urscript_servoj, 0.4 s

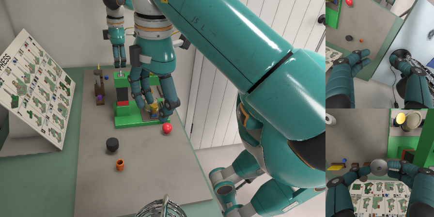R joints 132 77 -82 85 108 -101 -58, 559 -293 181, -1 0 -100, -10 99 0, 33, tips 0 -27 130, 12 23 131, -12 24 130. L joints 150 64 -80 78 120 -115 -10, 502 177 324, -3 -2 -100, -44 90 0, 43, tips 0 31 145, 12 -30 147, -12 -29 146. Torso joints 339. Base. Camera 565 535 599, -18 -78 -61, -98 18 5
servoj([2.3098, 1.3515, -1.4324, 1.4800, 1.8784, -1.7675, -1.0127]) # right
rq_move(188) # right
set_thumb([0.000, -0.027, 0.130]) # right
set_index([0.012, 0.023, 0.131]) # right
set_middle([-0.012, 0.024, 0.130]) # right
servoj([2.6260, 1.1249, -1.3941, 1.3656, 2.1003, -1.9987, -0.1802]) # left
rq_move(168) # left
set_thumb([0.000, 0.031, 0.145]) # left
set_index([0.012, -0.030, 0.147]) # left
set_middle([-0.012, -0.029, 0.146]) # left
set_torso([0.339])
set_base([0.000, 0.000, 0.0000])

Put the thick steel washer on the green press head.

servoj([2.4776, 1.1449, -1.4178, 1.2937, 1.9349, -1.9023, -0.8787]) # right
rq_move(217) # right
set_thumb([0.000, -0.021, 0.128]) # right
set_index([0.012, 0.018, 0.129]) # right
set_middle([-0.012, 0.019, 0.129]) # right
servoj([2.6261, 1.1255, -1.3937, 1.3662, 2.1011, -1.9984, -0.1797]) # left
rq_move(167) # left
set_index([0.012, -0.029, 0.147]) # left
